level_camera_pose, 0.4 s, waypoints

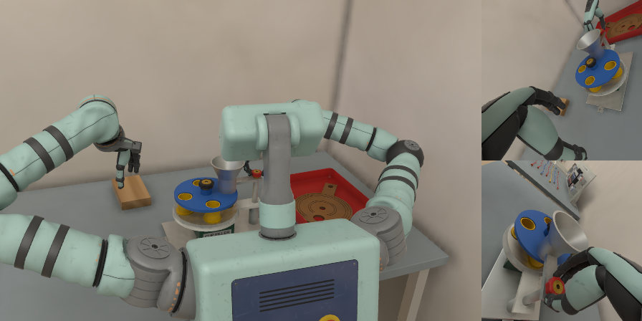R 74 636 1184, -1 100 0, -99 -1 13, 23, tips 13 20 104, 20 56 105, 6 57 105. L -229 540 959, 0 100 0, -16 0 -99, 62, tips 12 -2 104, 20 -76 105, 6 -77 105. Base. Camera 812, 2 45 89, 100 -5 0
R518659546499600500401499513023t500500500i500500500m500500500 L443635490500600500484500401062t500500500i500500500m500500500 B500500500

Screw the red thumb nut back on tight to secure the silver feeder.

R519659546499600500402499517004t506545474i497478490m499478490
